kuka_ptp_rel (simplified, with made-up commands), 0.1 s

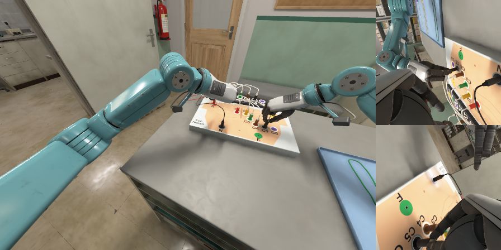R joints 71 62 -41 99 91 -73 -46, 569 -313 76, 29 -10 -95, 35 94 1, 0, tips 13 38 124, 17 55 125, 6 44 67. L joints 85 7 -56 92 61 -58 -59, 590 -127 163, 76 -32 -56, 39 92 1, 9, tips 15 -30 124, 15 -64 126, 6 -44 74. Torso joints 195. Base. Head 0 43. Camera 199 1 393, 73 0 -68, 0 -100 0

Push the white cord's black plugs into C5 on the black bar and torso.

R: PTP_REL {A1 -0.01, A2 -0.13, A3 -0.06, A4 -0.05, A5 -0.11, A6 0.05, A7 0.04}
R: SET_thumb({thumb_x -0.6, thumb_y -2.9, thumb_z 0.4})
R: SET_index({index_x -1.3, index_y 2.7, index_z 1.0})
L: PTP_REL {A1 0.01, A2 -0.03, A3 -0.01, A4 -0.07, A5 0.02, A6 0.01, A7 -0.04}
L: GRIP(9.5)
